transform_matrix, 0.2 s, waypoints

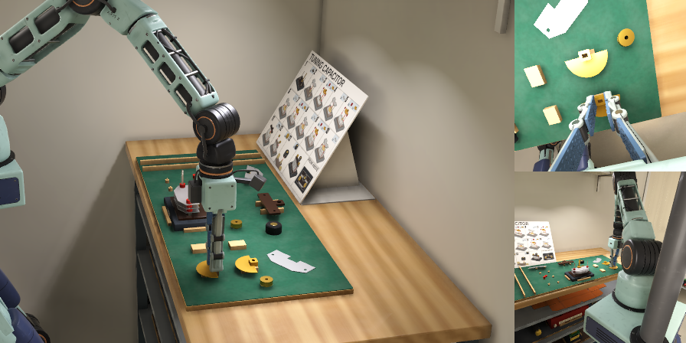R 391 -423 46, 0 0 -100, -22 -97 0, 17. Base. Camera -244 -1776 851, 44 81 -38, 89 -46 3
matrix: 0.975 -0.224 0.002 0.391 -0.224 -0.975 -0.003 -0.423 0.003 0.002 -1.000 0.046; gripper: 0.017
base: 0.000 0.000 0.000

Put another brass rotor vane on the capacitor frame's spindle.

matrix: 0.974 -0.225 0.002 0.392 -0.225 -0.974 -0.002 -0.420 0.002 0.001 -1.000 0.067; gripper: 0.014
